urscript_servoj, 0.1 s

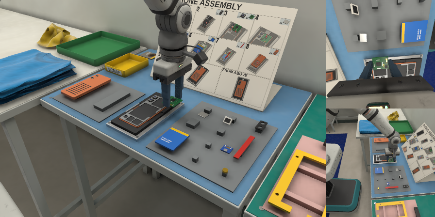R joints -8 42 96 1 42 91, 622 77 55, -1 1 -100, -99 -11 1, 45. Torso joints 487. Base. Camera 137 -374 450, 59 60 -54, 70 -71 -2
servoj([-0.1319, 0.7254, 1.6835, 0.0147, 0.7407, 1.5810])
rq_move(150)
set_torso([0.487])
set_base([0.000, 0.000, 0.0000])

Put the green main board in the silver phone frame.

servoj([-0.1970, 0.7477, 1.6596, 0.0222, 0.7402, 1.6398])
rq_move(160)
set_base([0.000, 0.000, -0.0001])
